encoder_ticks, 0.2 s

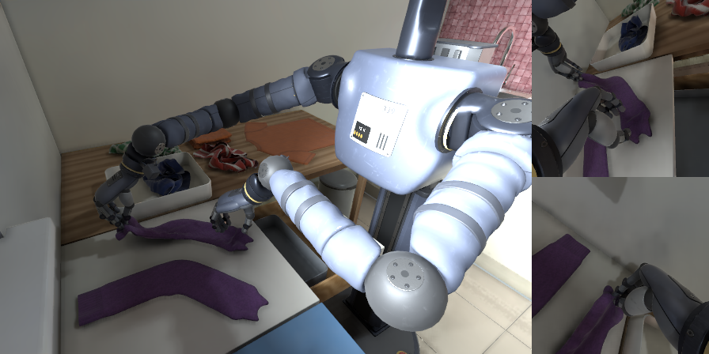R joints 60 40 -59 83 44 -66 39, 670 -248 199, 0 0 -100, 100 -1 0, 0, tips 14 39 124, 22 49 125, 3 49 125, -13 47 121, -27 49 110. L joints 67 15 -88 109 42 -64 45, 420 -118 184, 1 -2 -100, -59 81 -2, 34, tips 14 -22 124, 22 -71 126, 4 -71 125, -13 -71 121, -28 -73 109. Torso joints 670. Base. Camera 648 402 677, -44 -73 -52, -86 51 2
2726,2506,1373,2991,2545,1294,2495,0,14,39,124,22,49,125,3,49,125,-13,47,121,-27,49,110,2812,2215,1042,3292,2522,1315,2564,34,14,-22,124,22,-71,126,4,-71,125,-13,-71,121,-28,-73,109,670,0,0,2048

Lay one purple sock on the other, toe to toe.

2726,2506,1373,2991,2545,1293,2495,0,20,73,106,18,29,115,5,40,120,-13,47,121,-27,49,110,2796,2209,1033,3292,2480,1312,2597,34,14,-22,124,22,-72,126,4,-71,125,-13,-71,121,-27,-73,109,670,0,0,2048
